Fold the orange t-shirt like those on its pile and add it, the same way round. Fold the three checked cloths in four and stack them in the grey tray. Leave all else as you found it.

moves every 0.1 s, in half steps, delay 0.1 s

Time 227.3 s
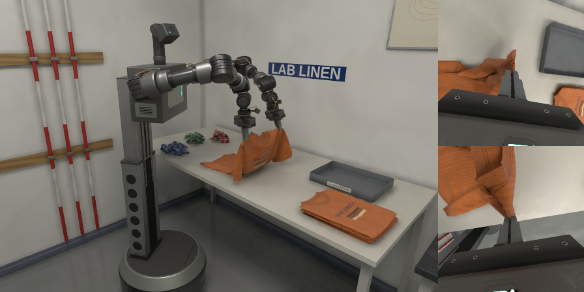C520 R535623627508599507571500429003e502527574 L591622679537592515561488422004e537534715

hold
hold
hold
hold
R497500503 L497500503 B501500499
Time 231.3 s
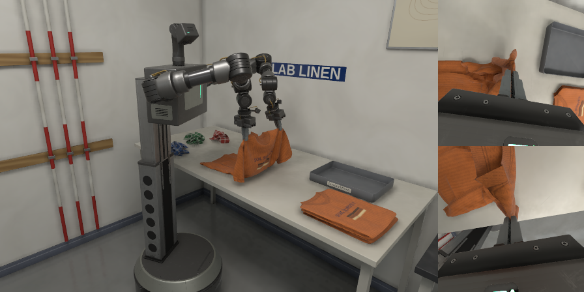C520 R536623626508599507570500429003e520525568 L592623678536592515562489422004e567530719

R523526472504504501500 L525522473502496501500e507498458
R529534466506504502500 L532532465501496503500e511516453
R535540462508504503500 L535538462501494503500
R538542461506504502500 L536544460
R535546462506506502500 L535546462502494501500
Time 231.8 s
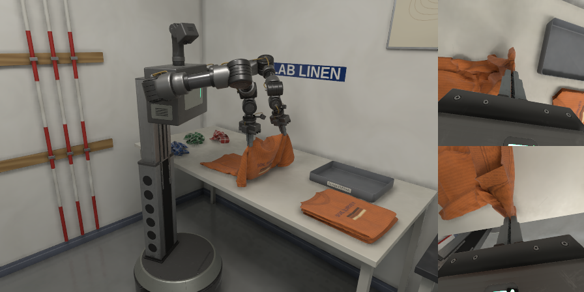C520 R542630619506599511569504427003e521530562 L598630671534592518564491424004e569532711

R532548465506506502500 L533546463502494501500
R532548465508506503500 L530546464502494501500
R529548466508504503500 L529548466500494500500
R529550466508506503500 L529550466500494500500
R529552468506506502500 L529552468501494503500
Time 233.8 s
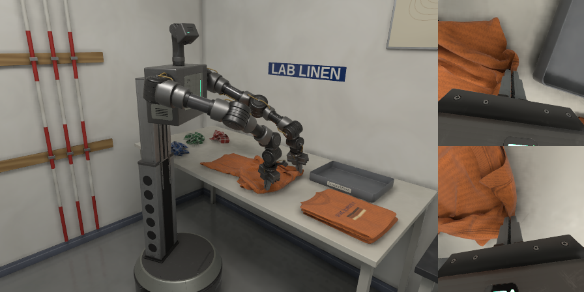C520 R562679596498596527556523420003e518573555 L618678648527593525576496435004e554583660

hold
hold
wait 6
R501500498500500500510 L500500500500500500510
R501500498500500500515 L501498498500500500514
R501498496 L501498496
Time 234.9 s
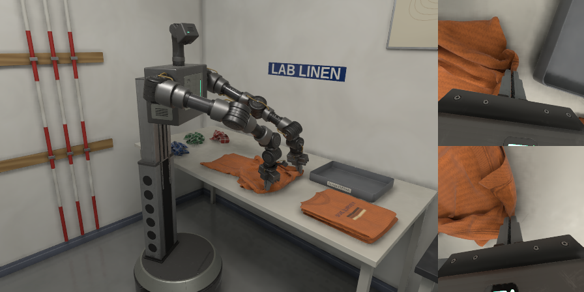C520 R562679596498596527556523420010e518573556 L618678648527593525575495435004e553585658

R501496496500500500525 L503496497500498500531
R503490497 L501492496e499496496
R503484497500502500506 L500486500500500500506e517482513
R501466498496510501500 L497470503501506503500e546452544
R497450497491516501500 L494452504502512507500
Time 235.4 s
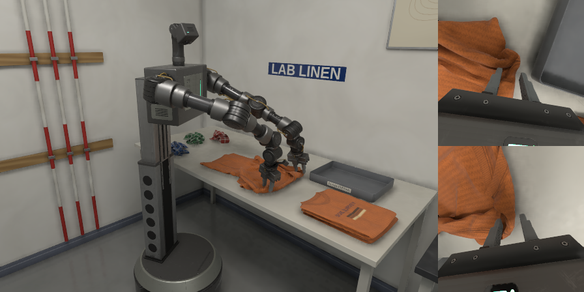C520 R563676595499597526554523419038e518571554 L618676648527593525575496434038e555582660

R492430497489520502500 L489432507501518509500
R489420496489522502500 L482422508501518509500
R485420494490528503500 L477422511501524509500
R481426495490532503503 L472426511500530511503
R476432491490536505500e497446480 L469432516500534513500
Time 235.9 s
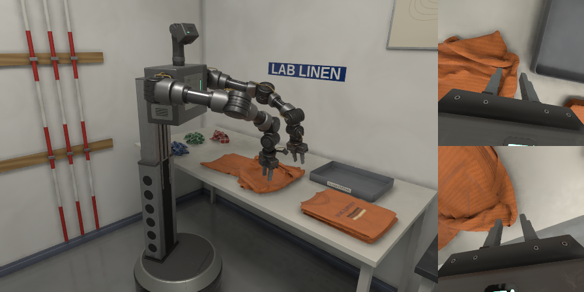C520 R561660594502598518539516409038e519560549 L615660649525594522565501424038e565567674

R473434492490538505500 L463434520501534515500
R467434492492538505500 L455436524501534515500
R461436490492538505500 L448436526501534515500
R455434488490538505500 L443436528501536515500
R450436486490538505500 L438438529501536515500
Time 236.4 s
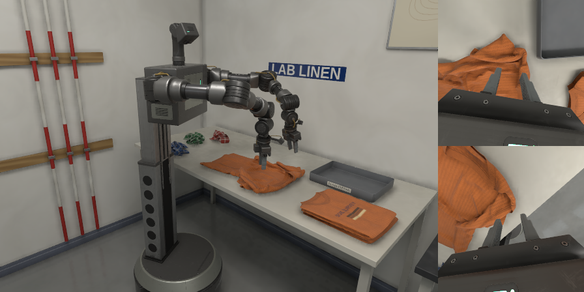C520 R553645592503599510509510401041e517549544 L606645654521596516541506409041e570552691

R445438486490538505500 L433440533502534513500e498422552
R443442486492538505500 L429442536502534513500e492410544
R443448486492534505500 L429446536503530514500e489416541
R449456488492528504500e490454492 L437454532502526513500
R462470493494520504500e494456500 L451468523501520509500
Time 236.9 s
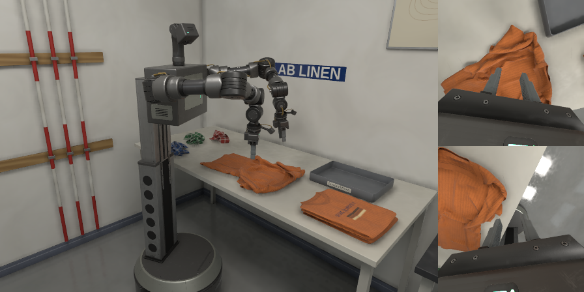C520 R540630589501600502477502403041e513537538 L589630662515598512512510401041e570533706

R476482496497514503500e495462502 L470480517502512507500
R488492498 L486492510501506504500
hold
hold
hold
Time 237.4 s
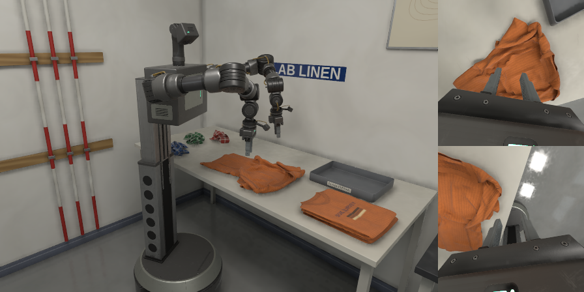C520 R536628588500600500471500404041e513532538 L585627665513599511506511401041e569531709

hold
B500500502
B500500508
B500500518
B500500529
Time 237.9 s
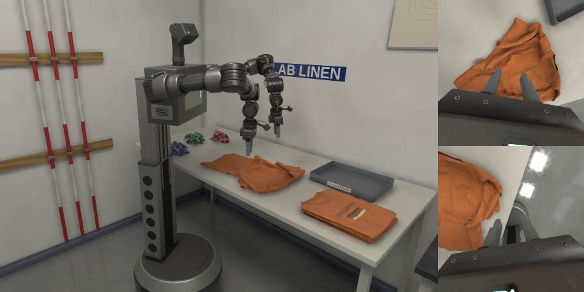C520 R538628590500600501473501404041e515532540 L585627667513598512508511401041e568531712

R501498504 L499500504 B500500539
B500500549
R501498504 L498500506 B500500556
R501500503 B500500564
L499500502 B500500571
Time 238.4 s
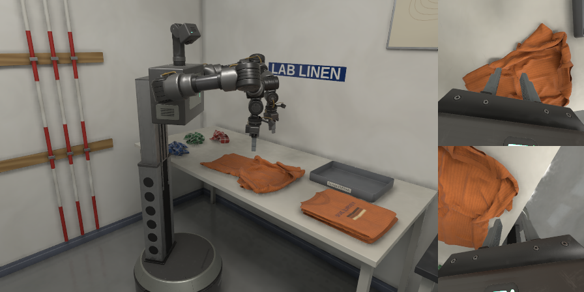C520 R546627610500600501490501400041e533532556 L579627694510599514525511404041e554531735

B500500575
L499500502 B500500579
B500500584
B500500586
B500500588
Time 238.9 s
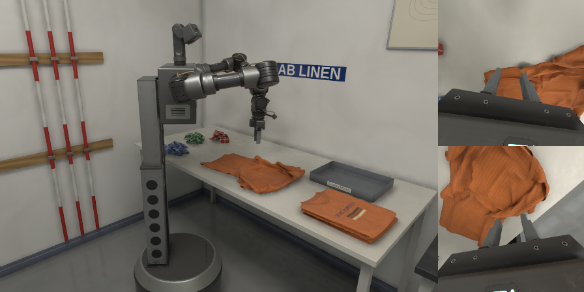C520 R553628642500600500519501402041e555532587 L560628732506599516551511415041e525531764

B500500586
B500500585
B500500583
B500500577
B500500573
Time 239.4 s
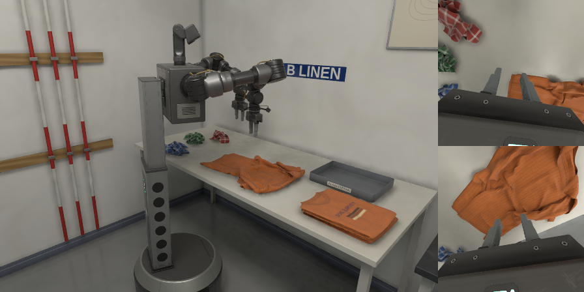C520 R550628673500600500544500410041e566532617 L533628762501599517572511432041e494531782

B500500567
B500500559
B500500551
B500500544
L503498497 B500500534
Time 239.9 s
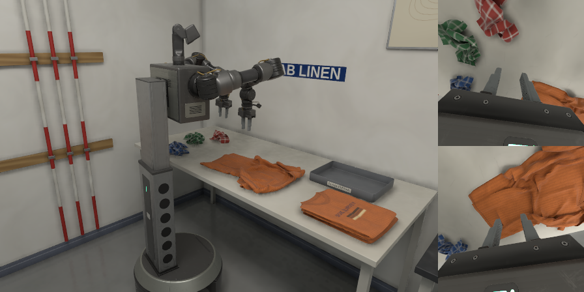C520 R542627697500600500563500422041e570532647 L506628780498599517585511449041e462531792

R501500498 B500500523
R501500496 B500500513
L503500497 B496500506
B485500508
B469500515
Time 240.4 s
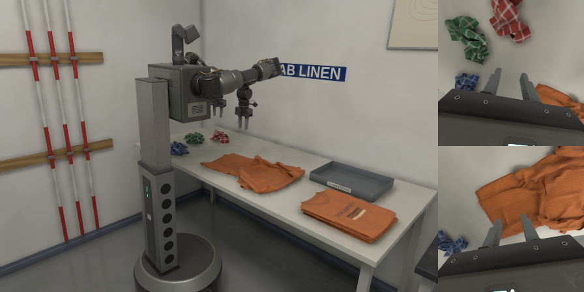C520 R538628703500600500567500426041e569532657 L498628784497599517588511454041e451531793

B456499523
L485492494 B449499528
B450499527
B457499522
B474500514
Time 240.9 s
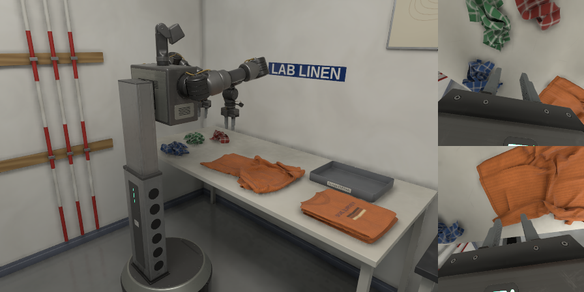C520 R512626695500600501574500432041e549532653 L464626772496598517592510462041e419531777

L515508506
hold
hold
hold
hold
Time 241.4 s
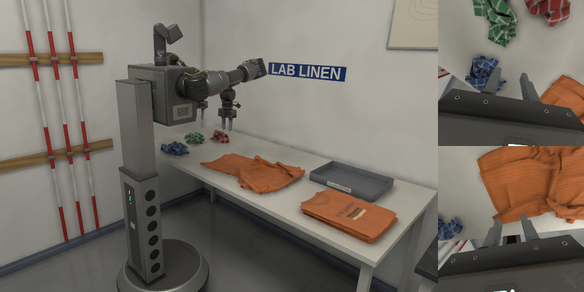C520 R512628696499600500574500433041e547532652 L464628772495599516592511463041e416531776

hold
hold
hold
hold
L500500500
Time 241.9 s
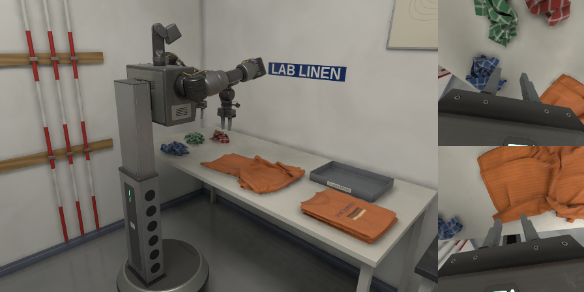C520 R512628695500600500574501433041e547532652 L464628771495599516592511463041e416531775

hold
hold
R498502499 L505502498501502498500
R496506501 L515506495
R486514497 L530514488499506496500
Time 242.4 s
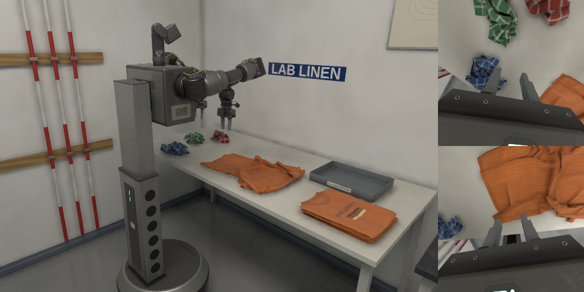C520 R511628695500600500574500433041e547533653 L464628771496598517592510462041e417531775

R477518494500502500497 L544518480499510491497
R469526493 L557526472500516487500
R464530493500504500500 L567530467501518485500
R460536494 L573536463501518485500
R461538496500504500500 L575538464499518485500
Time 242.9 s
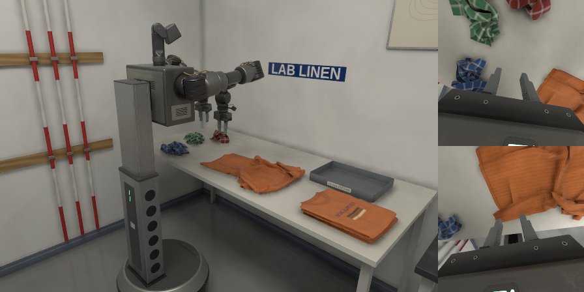C520 R505633694500600500573500432038e545536656 L476633765505598517588503453041e422535774

R459540496 L573538463499518485500
R458540498501504498500 L570538460500520483500e535532485
R456540497 L566538458502520484500
R456540499500504500500 L565542458501518485500
R455542501 L563542457503516491500
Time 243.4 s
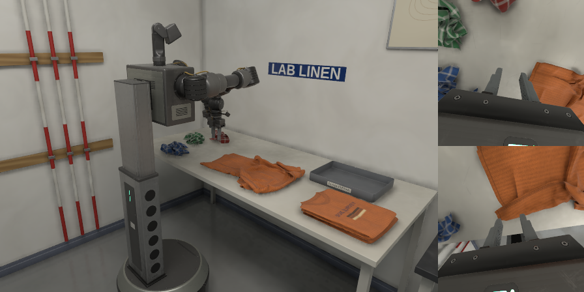C520 R495643693500600500571500430038e540544662 L492642756519597515580493440038e431543770

R456544503500504500500 L561544456506514496500
R456546503 L559546456508512501500
R454548502500504500500 L557548455508512501500
R454548504500504500500 L555548454508512501500
R455548507500504500500 L552548457508512501500
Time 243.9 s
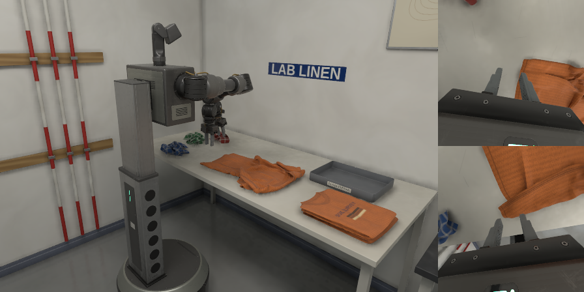C520 R485653694500600500569500428038e533554669 L507653745523596517573495431038e445553761

R457546508500504500500 L544544461508510501500
R463540508 L538540465508508501500e545530448
R473528505 L529528474506506500500e534518459
R482518504 L518518481
R491508501 L507508492
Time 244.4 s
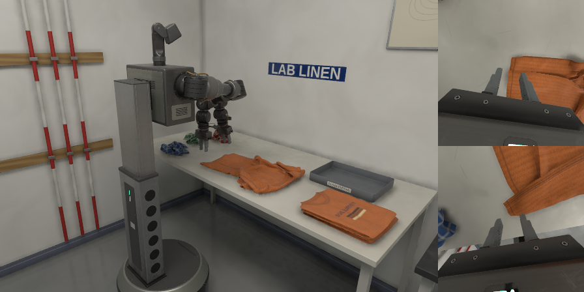C520 R476663696500600500568500426038e524564674 L516663737523595521567500426038e457561747

hold
hold
hold
R500500500
R499504497500502500500e497494503 L502502501
R497510497501504498500e495504502 L506508502
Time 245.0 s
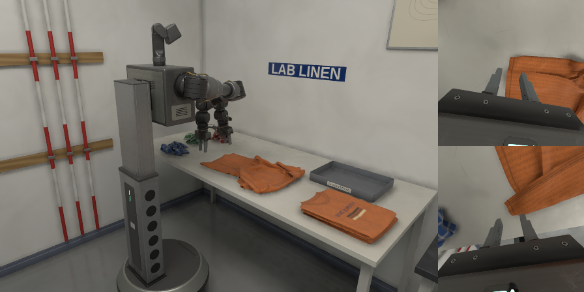C520 R475663696500600500568500426038e524565674 L516663736523595521567500426038e457561747

R496520492499506496500e490510505 L513520505501502498500
R494534487500510494500 L523534506
R496546482499512491500 L530548511499502496500
R495552479497514490500 L534552510499502496500
R496552482497516490500 L529552508500502494500
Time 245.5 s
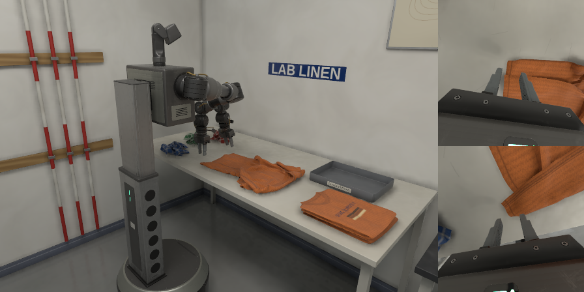C520 R475669694504600500563497422038e520569675 L520669738525595521567499426038e459566744

R496548488499514491500 L519546505
R498542495500510494500 L509542503
R501538498e491544490 L504536501e491540488
R500534500e497546484 L500532500501500498500
R500526500 L500524500
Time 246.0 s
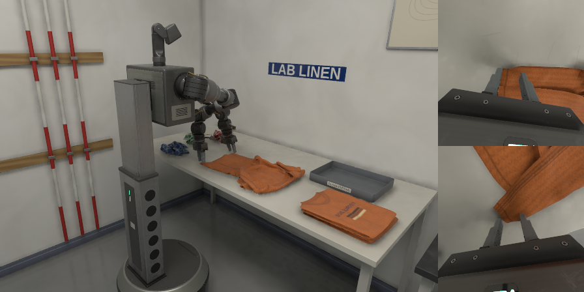C520 R474681691510600497555493417038e515581674 L525681739527594520566497425038e459578739

R500520500 L500518500
R500512500500500500497 L500510500
R500506500500500500496 L498506499500500500497
R500506500500500500509
hold
